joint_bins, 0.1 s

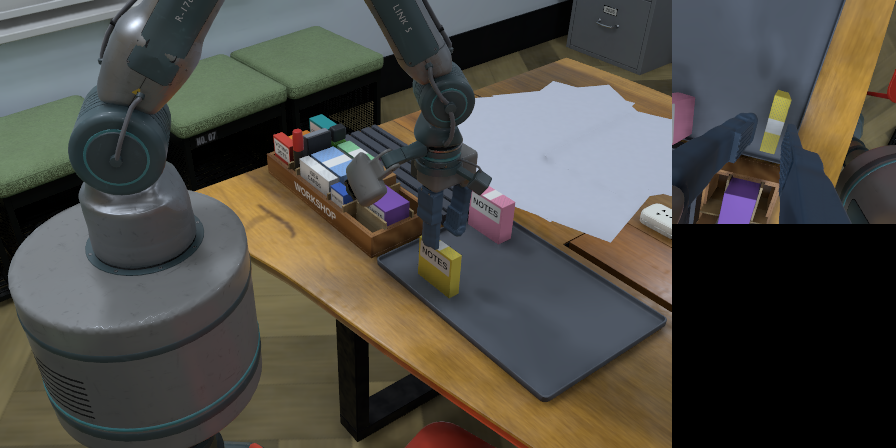R joints 48 29 123 1 28 -118, 325 -328 864, 0 1 -100, -93 36 0, 33. Torso joints 162. Base. Camera -513 -756 1556, 66 48 -58, 57 -82 -3

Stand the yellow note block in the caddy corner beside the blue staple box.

128 128 128 128 128 128 93 128 128 128 128
